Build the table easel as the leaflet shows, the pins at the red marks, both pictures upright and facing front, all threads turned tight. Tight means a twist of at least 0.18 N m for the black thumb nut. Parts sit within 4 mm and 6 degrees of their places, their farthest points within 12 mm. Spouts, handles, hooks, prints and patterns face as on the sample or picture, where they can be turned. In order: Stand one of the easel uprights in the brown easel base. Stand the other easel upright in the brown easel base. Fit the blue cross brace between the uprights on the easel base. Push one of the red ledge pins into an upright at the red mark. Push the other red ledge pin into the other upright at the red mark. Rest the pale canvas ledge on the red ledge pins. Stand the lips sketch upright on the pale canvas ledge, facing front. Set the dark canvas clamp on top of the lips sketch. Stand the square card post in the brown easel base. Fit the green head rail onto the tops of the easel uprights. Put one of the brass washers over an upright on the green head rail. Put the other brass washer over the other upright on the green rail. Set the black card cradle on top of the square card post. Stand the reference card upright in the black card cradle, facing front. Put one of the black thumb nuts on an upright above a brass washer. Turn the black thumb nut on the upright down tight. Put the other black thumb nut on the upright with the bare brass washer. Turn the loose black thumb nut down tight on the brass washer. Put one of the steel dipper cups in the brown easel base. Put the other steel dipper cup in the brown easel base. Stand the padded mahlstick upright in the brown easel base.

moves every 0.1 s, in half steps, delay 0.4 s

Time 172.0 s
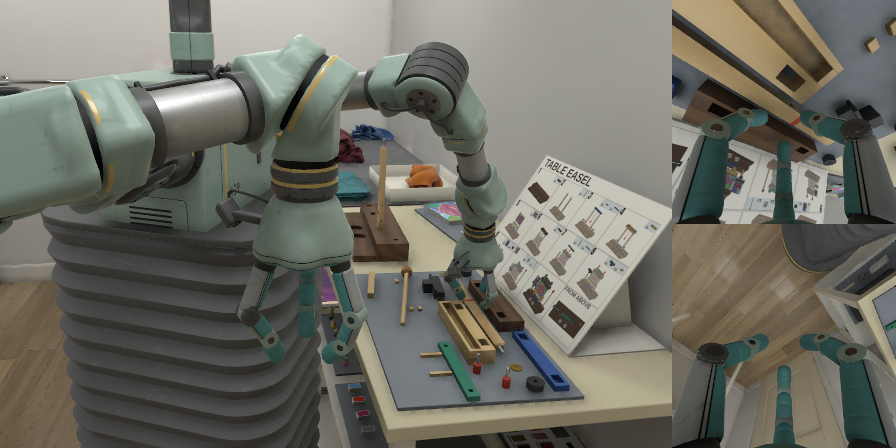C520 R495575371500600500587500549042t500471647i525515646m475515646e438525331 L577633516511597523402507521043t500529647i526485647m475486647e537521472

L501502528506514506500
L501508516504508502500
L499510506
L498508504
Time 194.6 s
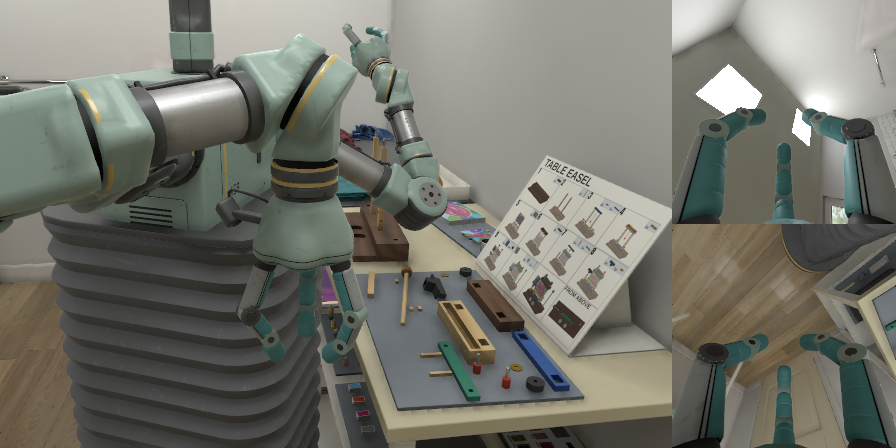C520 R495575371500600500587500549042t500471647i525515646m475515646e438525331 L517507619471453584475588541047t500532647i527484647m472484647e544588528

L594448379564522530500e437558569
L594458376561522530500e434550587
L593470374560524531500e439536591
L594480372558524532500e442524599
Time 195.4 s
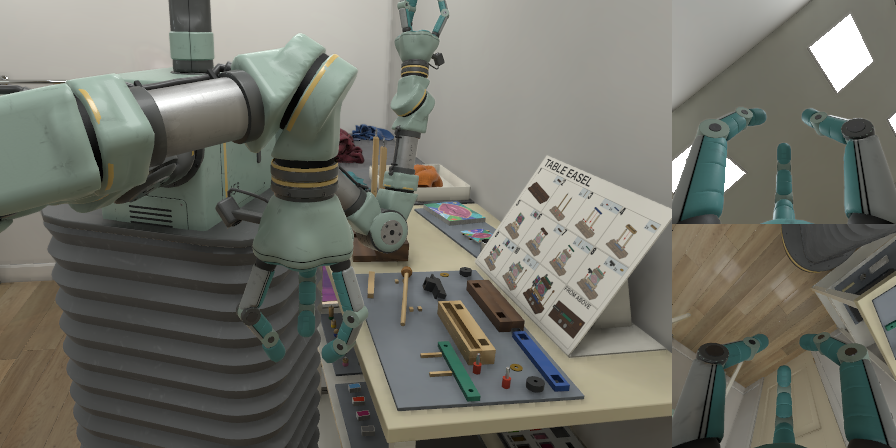C520 R495575371500600500587500549042t500471647i525515646m475515646e438525331 L548486579508406532472529591047t500532647i527484647m472484647e527607541

L583532366553526535500
L580542369554526537500e493474552
L577552368552526538500e502474537
L575562372552524541500e509472530
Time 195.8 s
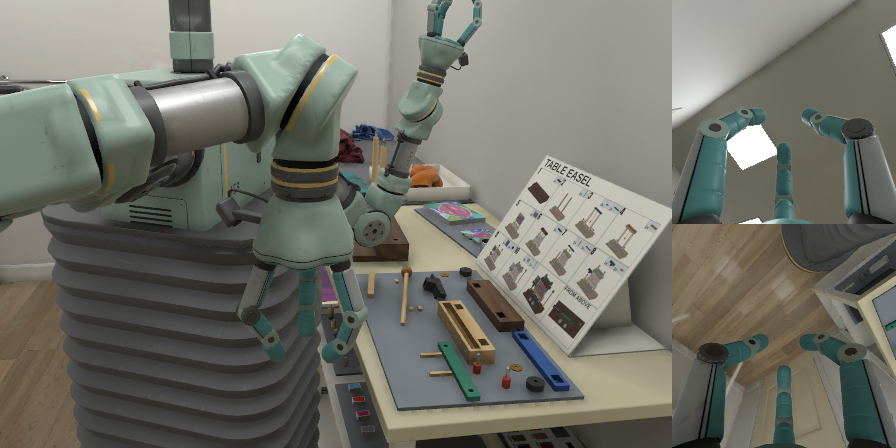C520 R495575371500600500587500549042t500471647i525515646m475515646e438525331 L564487556528404500483495598047t500532647i527484647m472484647e520608556

L572570374552522541500e513468532
L565578378553522542500
L561586383551522543500
L556596386552522545500
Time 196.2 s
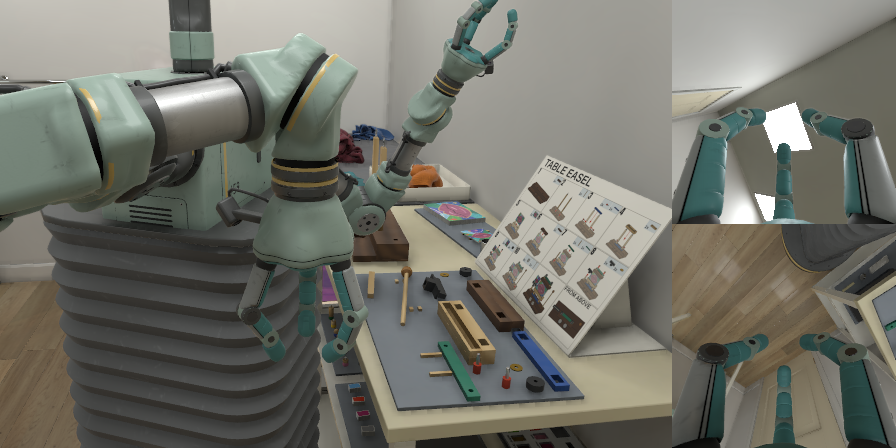C520 R495575371500600500587500549042t500471647i525515646m475515646e438525331 L578495533543416467501464593047t500532647i527484647m472484647e518604566

L553604390551520546500
L549612395552518548500
L544618401552518548500
L538624407553516549500
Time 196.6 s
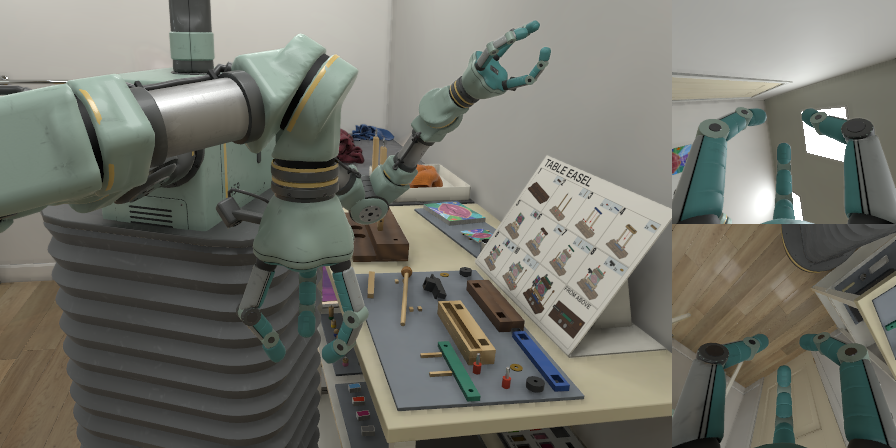C520 R495575371500600500587500549042t500471647i525515646m475515646e438525331 L589509512554441440523442578047t500532647i527484647m472484647e520599570

L532630413553514549500
L525636420554512551500
L520642428556510554500
L516646435559508555500
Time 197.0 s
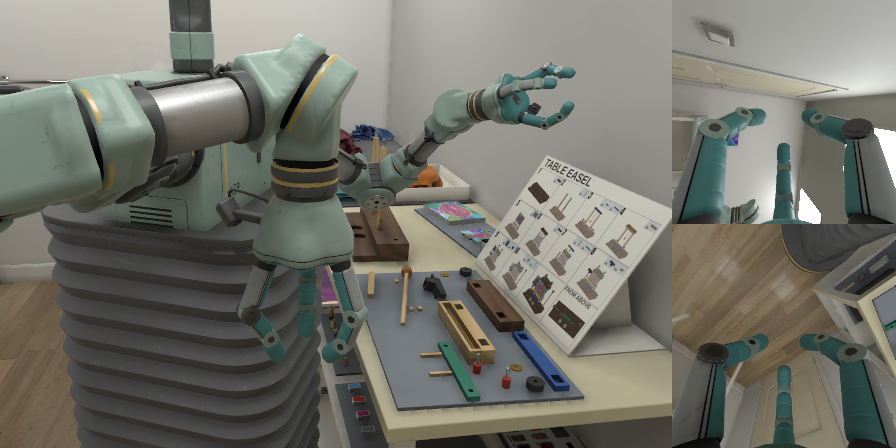C520 R495575371500600500587500549042t500471647i525515646m475515646e438525331 L598529494557476422547431555047t500532647i527484647m472484647e525592574

L510650444560504557500
L504652450563502557500
L497656457564498559500
L492654465568496559500
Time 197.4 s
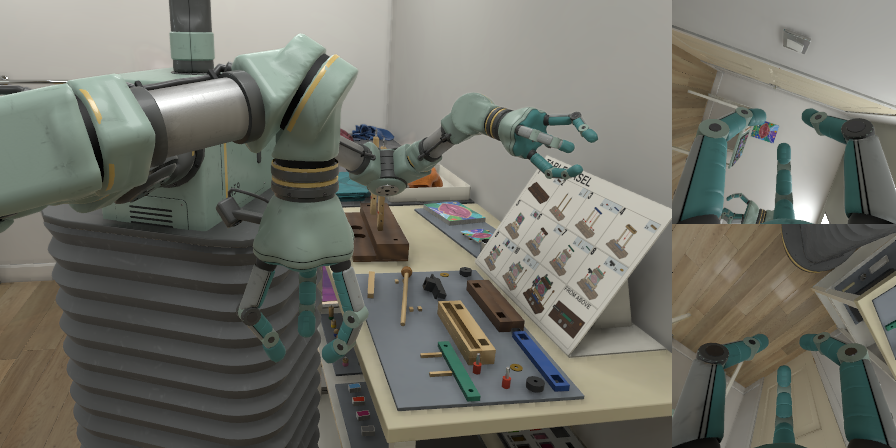C520 R495575371500600500587500549042t500471647i525515646m475515646e438525331 L602553480552517417570435530047t500532647i527484647m472484647e531583573

L485654472570492558500
L479650478573488558500
L471646480573484555500
L466636484573480551500
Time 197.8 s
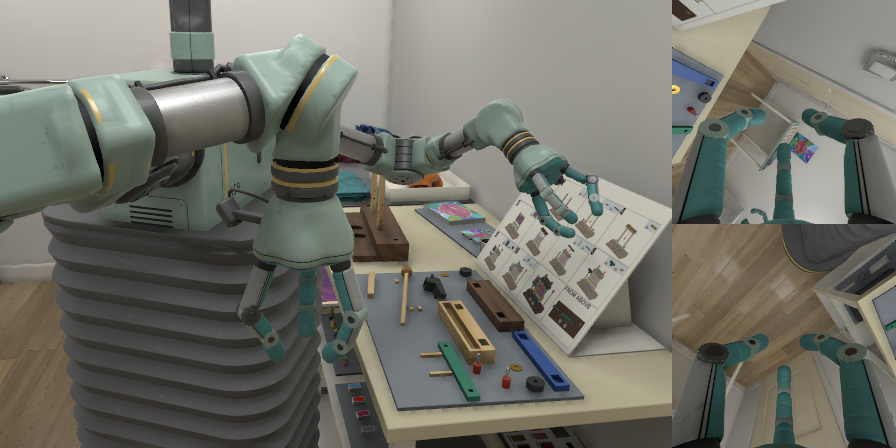C520 R495575371500600500587500549042t500471647i525515646m475515646e438525331 L603580472539559430588454510047t500532647i527484647m472484647e540575566

L463620486571478545500
L465594489560480535500
L471564492546486523500
L479538497527490513500
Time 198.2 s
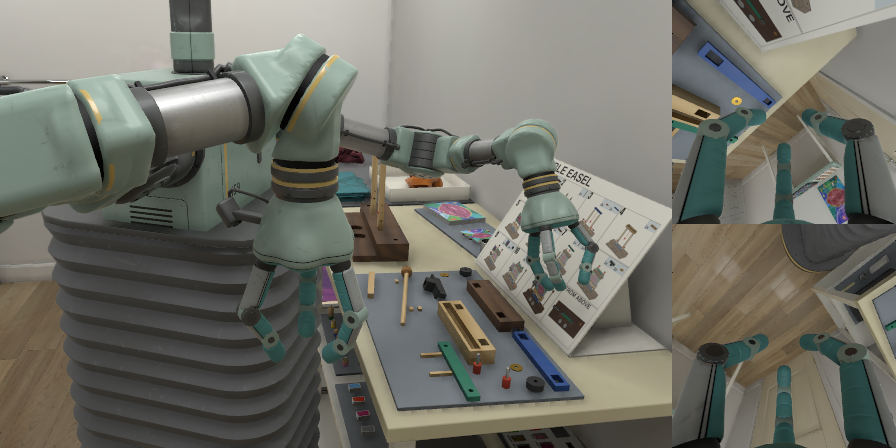C520 R495575371500600500587500549042t500471647i525515646m475515646e438525331 L599606469518591463598481502047t500532647i527484647m472484647e550567551

hold
L495506503507498503500
hold
L498498501
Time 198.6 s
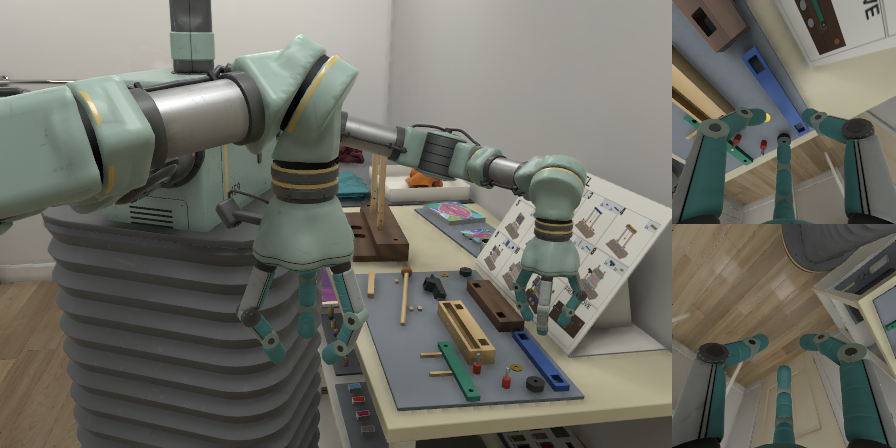C520 R495575370500600500587500549042t500471647i525515646m475515646e438525331 L593621468502600496600498510047t500532647i527484647m472484647e554563532

hold
hold
hold
hold
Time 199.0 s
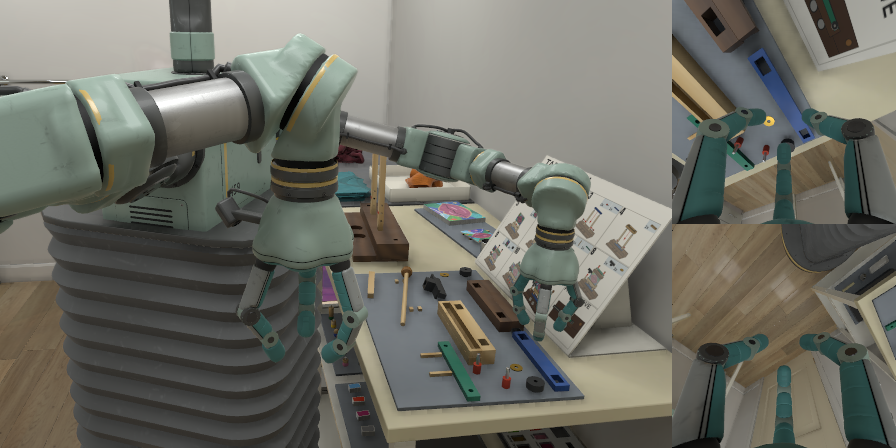C520 R495575371500600500587500549042t500471647i525515646m475515646e438525331 L593623468500600500599500511047t500532647i527484647m472484647e555563528

hold
hold
L498498504
L499500506
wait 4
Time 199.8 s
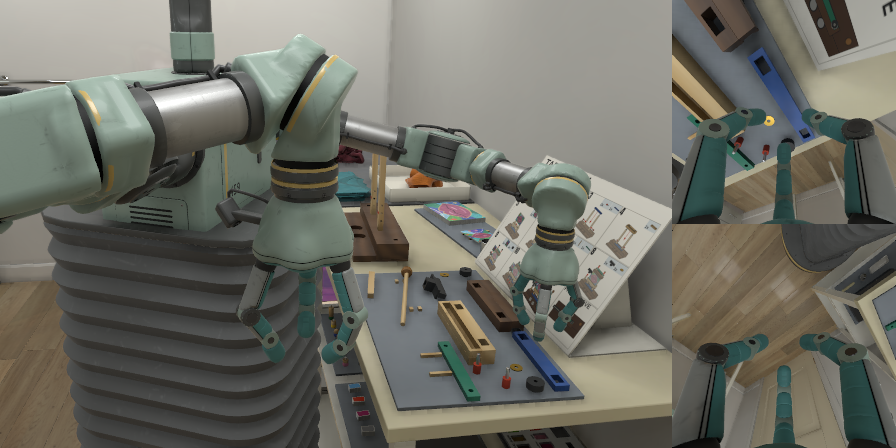C520 R495575371500600500587500549042t500471647i525515646m475515646e438525331 L592623468500600500599500511047t500532647i527484647m472484647e555563528

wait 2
L498516504
L498536504
L498564504
L497576502497498499500
L497568502
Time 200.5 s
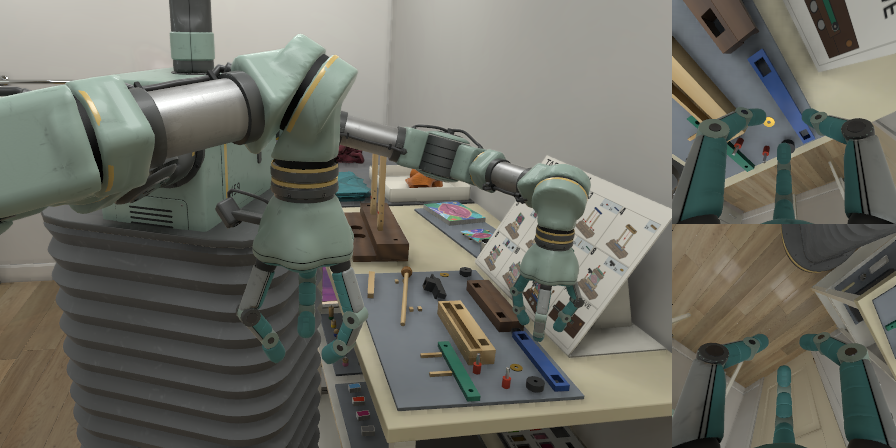C520 R495575371500600500587500549042t500471647i525515646m475515646e438525331 L593623468500600500599500511047t500532647i527484647m472484647e555563528

L497552502
L499528503500500500500
hold
hold
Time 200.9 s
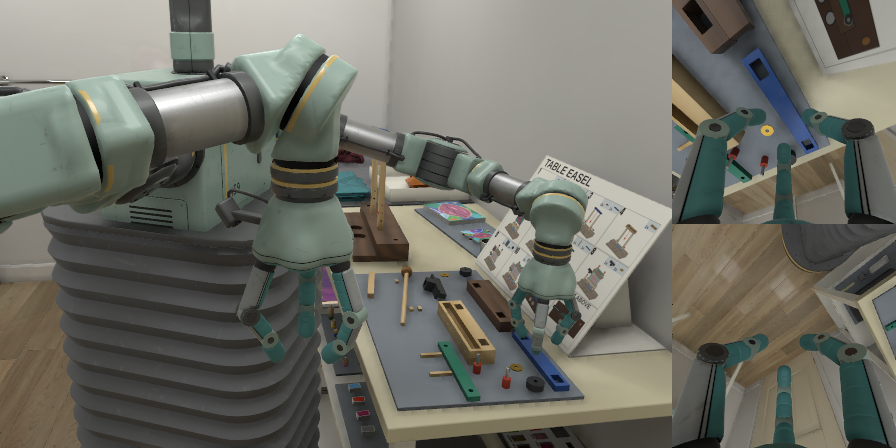C520 R495575371500600500587500549042t500471647i525515646m475515646e438525331 L592632468500600500599500511047t500532647i527484647m472484647e553568527

hold
hold
Lt500490500i492505500m507504500
Lt500497499i497502499m502501499
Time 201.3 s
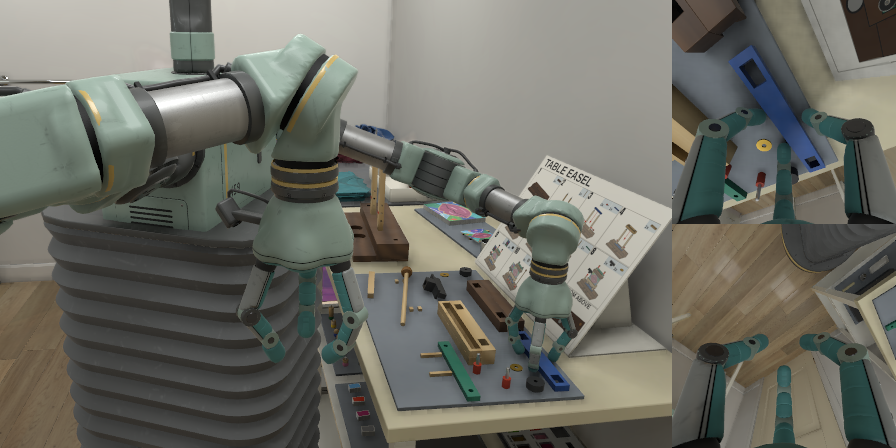C520 R495575371500600500587500549042t500471647i525515646m475515646e438525331 L592639468500600500599500512048t500532647i527484647m472484647e552572526

Lt500494498i491506497m507504498
Lt500491497i487508495m512507496
Lt500490497i487508496m512507496
L497496502t500490497i492506497m508506497
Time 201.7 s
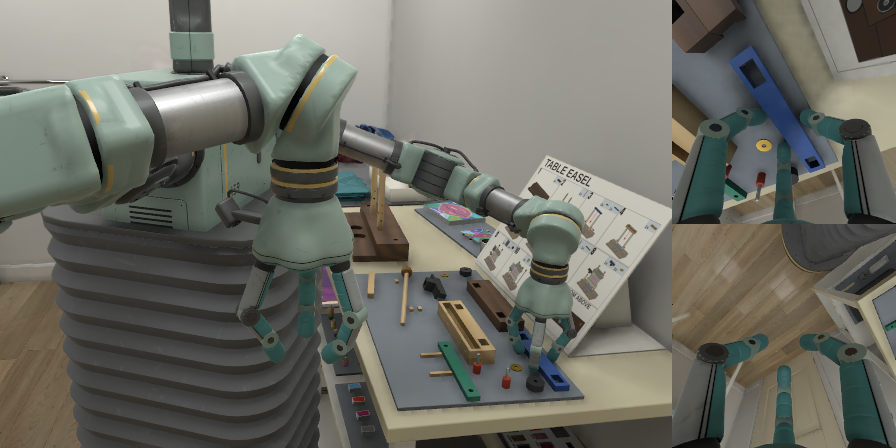C520 R495575371500600500587500549042t500471647i525515646m475515646e438525331 L592638468500600500599500512041t500527647i526484647m475486647e552572526

Lt500489496i497506498m503506498
Lt500490497i496505498m504505498
hold
hold
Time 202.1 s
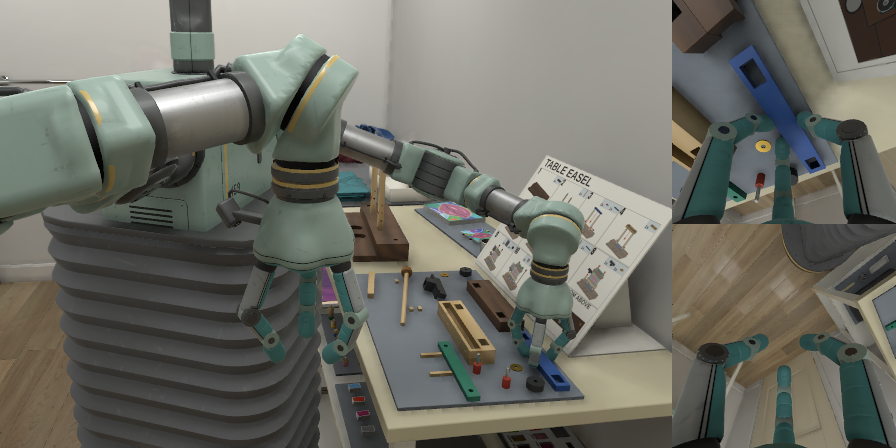C520 R495575371500600500587500549042t500471647i525515646m475515646e438525331 L593639468500600500599500511026t500525646i515489644m484488644e552572526

L498480501
L498456504499498498500
L494418516497488499500
L486392535494472499500
L476378567488448500500
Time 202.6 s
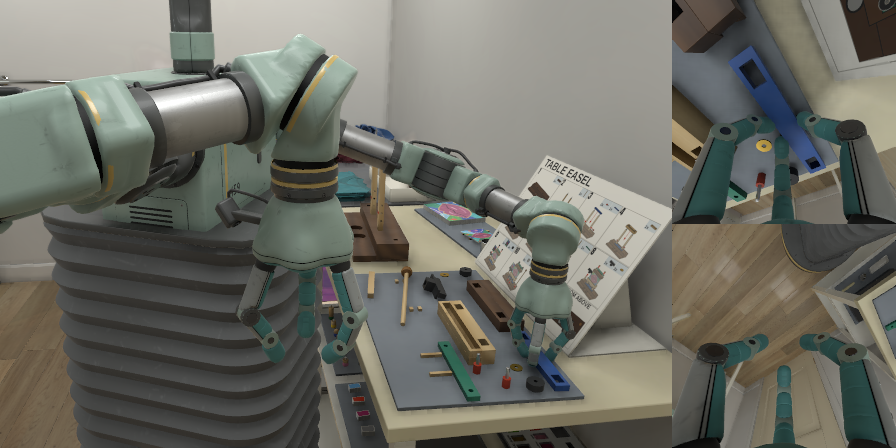C520 R495575371500600500587500549042t500471647i525515646m475515646e438525331 L592639468500600500599500511025t500525647i514488644m485488644e552572526

L464384596484428501500e485480626
L458396624483414504500
L453412639483410506500
L454422648486410509500
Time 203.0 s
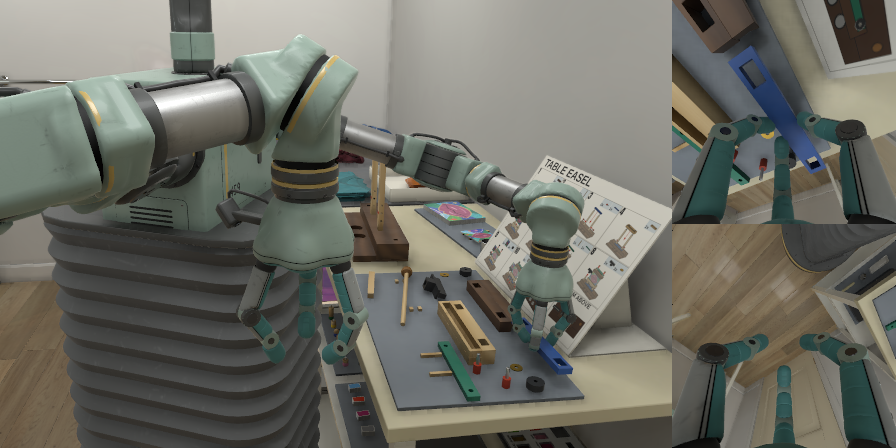C520 R495575370500600500587500549042t500471647i525515646m475515646e438525331 L592629470501600499599500517025t500525647i514488644m485488644e554567531

L453432650489412512500
L454436652491414513500
L454442652491416513500
L454444655494416513500
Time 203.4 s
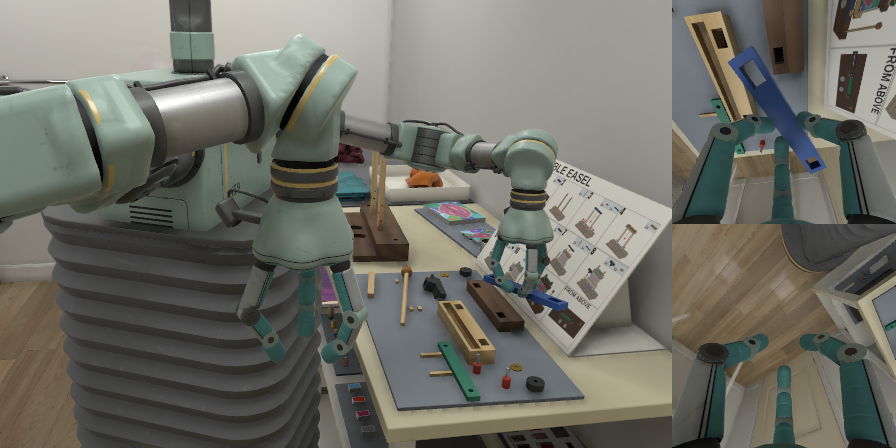C520 R495575371500600500587500549042t500471647i525515646m475515646e438525331 L587611487502599490583504556025t500525647i514488644m485488644e550564553

L454446655494416513500
L452448656497416514500i497506498
L452450656497418514500
L451452654500418514500
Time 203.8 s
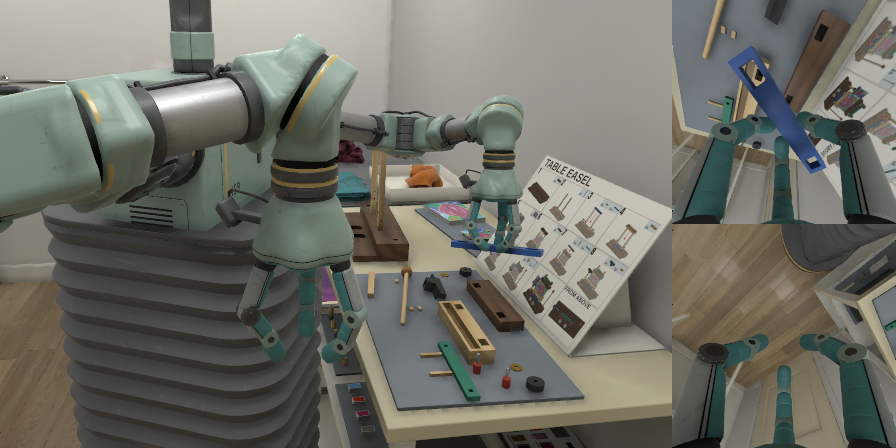C520 R495575371500600500587500549042t500471647i525515646m475515646e438525331 L580601511502599485546512588025t500525647i514488644m485488644e540562576

L451452654500420514500
L451452654501420513500
L451450654503420512500
L450450653505420511500
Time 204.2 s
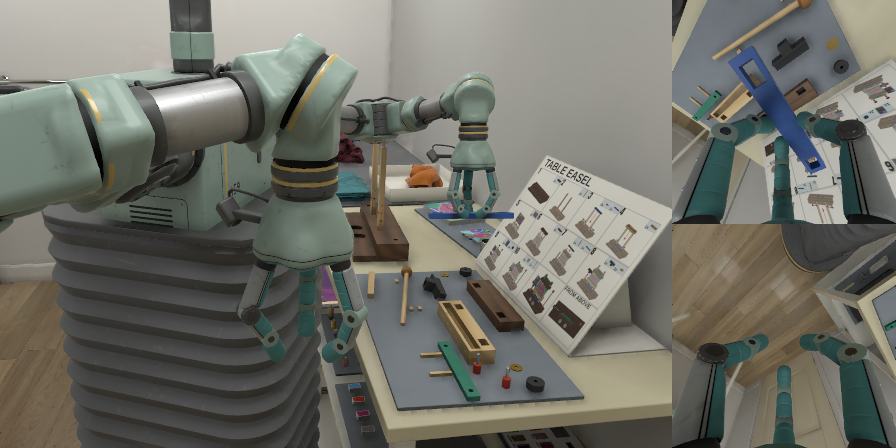C520 R495575371500600500587500549042t500471647i525515646m475515646e438525331 L573593536503599484500516599025t500525647i514488644m486488644e524557594

L449450651506420513500
L447450652506420513500
L446448650506420510500
L446448650508422509500
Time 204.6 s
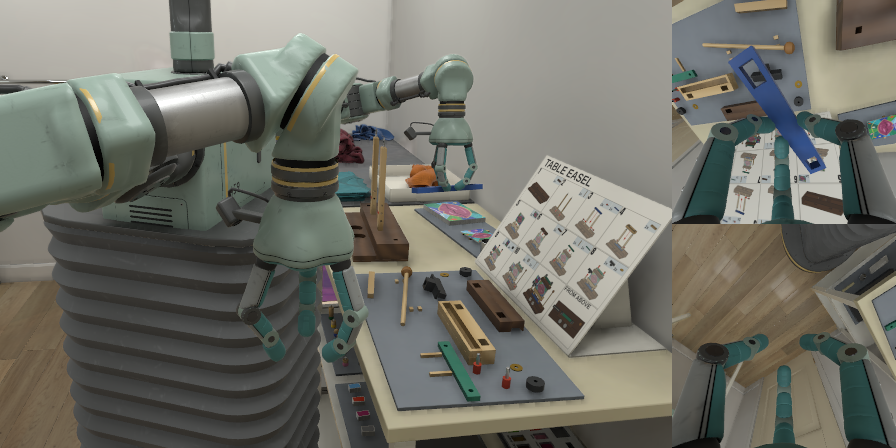C520 R495575371500600500587500549042t500471647i525515646m475515646e438525331 L566585562503599485455515588025t500525647i514488644m486488644e507547607

L444446647510424508500
L443444645510424508500
L443444641511426507500
L446448624510434505500
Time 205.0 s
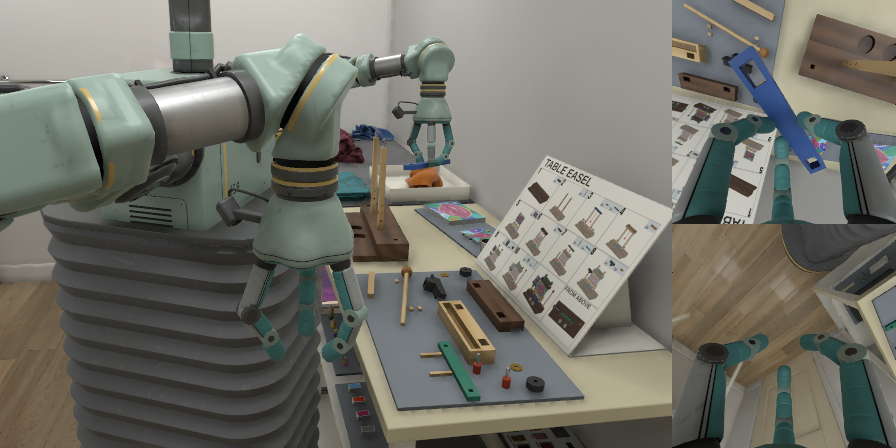C520 R495575371500600500587500549042t500471647i525515646m475515646e438525331 L558578587502599489420508559025t500525647i514488644m486488644e491533613

L454452603509446504500
L465464575508462502500
L475472549506474501500
L486484526
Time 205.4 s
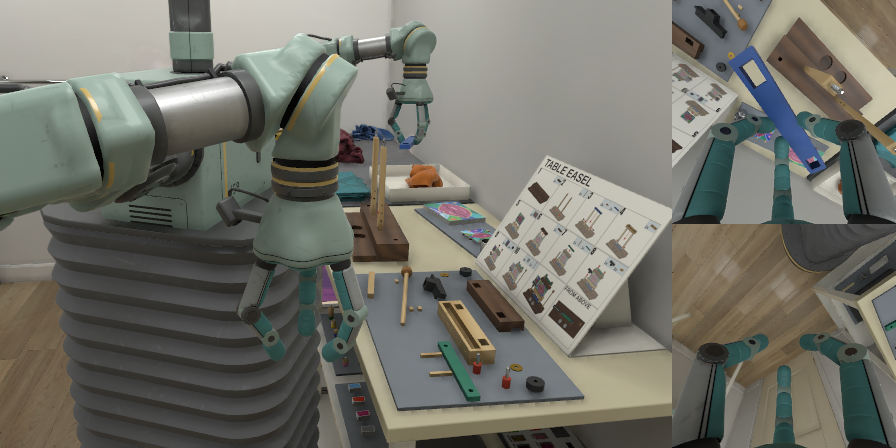C520 R495575371500600500587500549042t500471647i525515646m475515646e438525331 L550569611501600494402502521025t500525647i514488644m486488644e480523614

L492490510503494501500
L497496502
hold
hold
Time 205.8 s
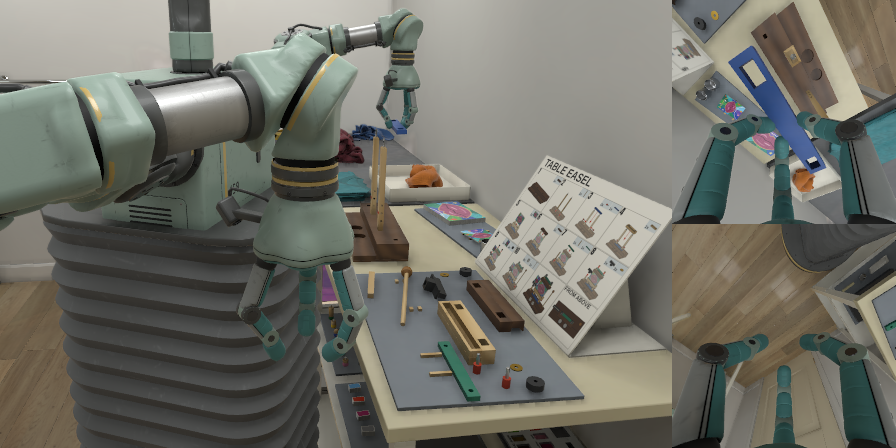C520 R495575371500600500587500549042t500471647i525515646m475515646e438525331 L544563626500600499400500495025t500525647i514488644m486488644e476518614

hold
Lt500490496i498507498m502506498
hold
Li497505498m503505498
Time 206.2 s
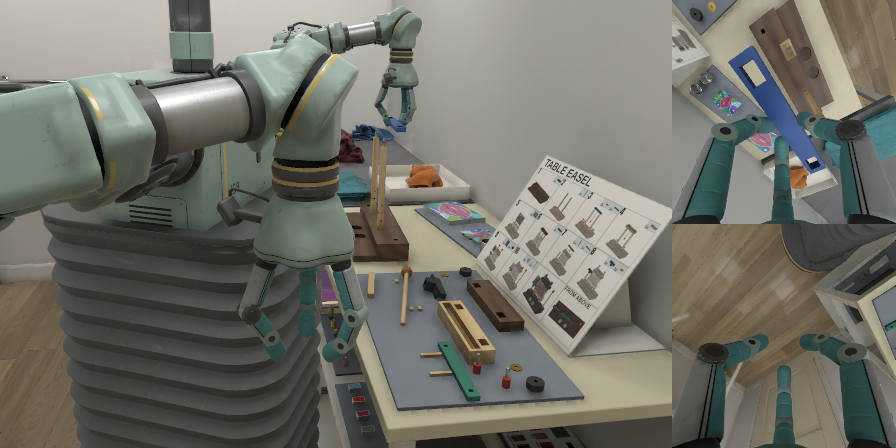C520 R495575371500600500587500549042t500471647i525515646m475515646e438525331 L543562628500600500400500492025t500525647i514488644m486488644e475517613

hold
hold
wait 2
L497496495
hold
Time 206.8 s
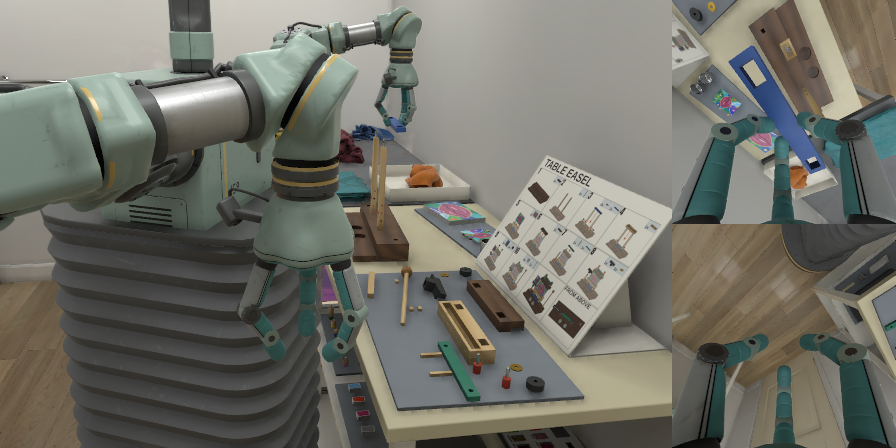C520 R495575371500600500587500549042t500471647i525515646m475515646e438525331 L543562628500600500400500492025t500525647i514488644m486488644e475517614

hold
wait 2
L483500496498500501500
L468506494499500503500
L448516493499500506500e462502503
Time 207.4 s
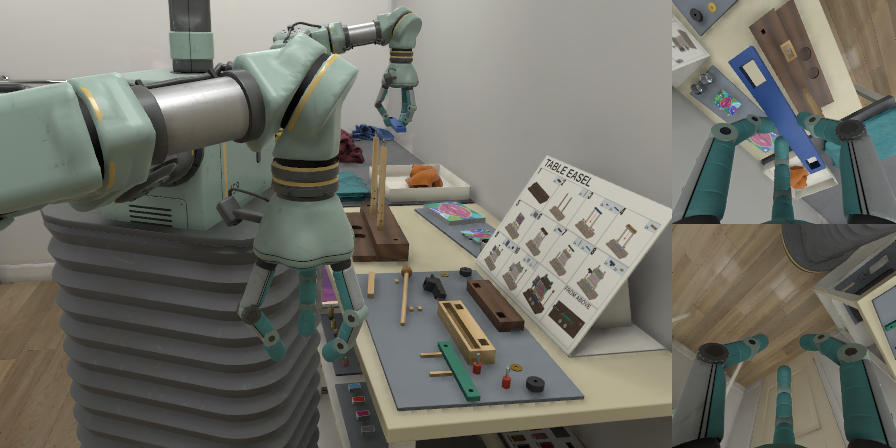C520 R495575371500600500587500549042t500471647i525515646m475515646e438525331 L543562627500600500400500492025t500525647i514488644m486488644e475517613

L437528490498500508500e453508504
L448540493
L468546494
L489544498
L499536498
